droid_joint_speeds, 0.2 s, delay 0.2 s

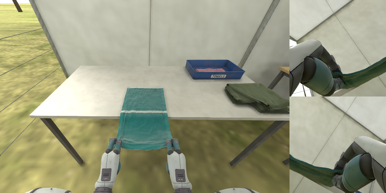R joints 69 51 -103 133 -74 -96 100, 521 -117 26, 91 -1 -41, 41 0 91, 0, tips 22 49 152, 29 68 154, 6 67 153. L joints 69 53 -103 133 -74 -95 102, 523 127 24, 91 0 -41, -41 0 -91, 0, tips 22 -50 152, 30 -69 154, 6 -68 152. Torso joints 394. Base. Head 0 39. Camera 236 0 555, 78 0 -63, 0 -100 0

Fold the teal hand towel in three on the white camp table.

[0.13, 0.05, 0.13, 0.16, 0.48, 0.10, -0.12, 1.00, 0.000, 0.000, 0.000, 0.000, 0.000, 0.000, 0.000, 0.000, 0.000, 0.13, 0.05, 0.13, 0.17, 0.49, 0.11, -0.13, 1.00, 0.000, 0.000, 0.000, 0.000, 0.000, 0.000, 0.000, 0.000, 0.000, 0.003, 0.000, 0.000, 0.00, 0.00, 0.00]
